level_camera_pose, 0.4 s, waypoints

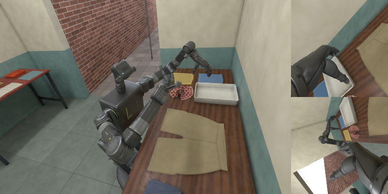R 64 426 828, -7 -45 89, 54 73 41, 96, tips 15 -12 123, 21 106 124, 4 106 125, -13 107 122, -28 104 102. L 343 610 1069, 0 100 0, -84 0 54, 96, tips 15 12 123, 21 -106 124, 4 -106 125, -13 -107 122, -28 -104 102. Base. Camera 986, -8 58 81, 99 13 0
R516606457493455589554573541096t500500500i500500500m500500500r500500500l500500500 L586652517500600500416500554096t500500500i500500500m500500500r500500500l500500500 B500500500

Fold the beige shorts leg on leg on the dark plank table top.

R528594426546416527526542587096
